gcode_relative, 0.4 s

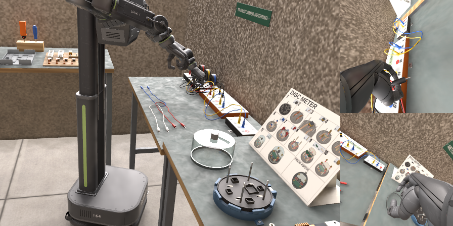R 396 -342 352, 0 0 -100, 98 17 0, 12, tips 14 22 91, 14 57 92, 5 37 62, -8 34 55, -18 33 50. L 467 262 91, 11 14 -98, -89 45 -4, 1, tips 15 -29 90, 17 -48 92, 5 -38 53, -8 -36 47, -18 -35 43. Base. Camera 539 -1632 731, -11 91 -40, 98 16 8

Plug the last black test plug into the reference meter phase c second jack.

T1 G91 G1 X0.0 Y0.0 Z0.0 A0.0 B0.0 C0.0 S11.8
T2 G91 G1 X28.4 Y24.7 Z10.4 A10.8 B-6.8 C-10.4 S0.0
